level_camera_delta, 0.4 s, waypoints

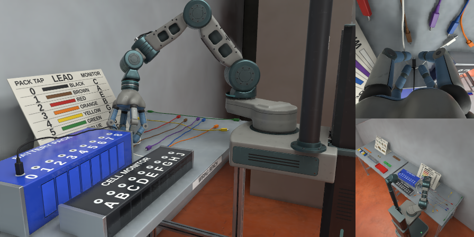R -170 297 1003, -4 92 -40, 47 -34 -82, 32, tips 0 -25 157, 25 0 157, 0 27 157, -26 0 157. Base. Camera 360, 0 23 97, 100 1 0

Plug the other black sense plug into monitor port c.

R498508493488504507498t500500500i500500500m500498500r500500500 B500500500
